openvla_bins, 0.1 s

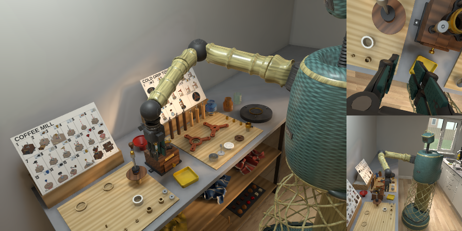R -71 173 1182, 10 84 53, 76 -41 51, 33. Base. Camera 968, -11 -85 -52

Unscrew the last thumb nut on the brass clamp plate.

124 119 144 132 158 147 75 128 128 128
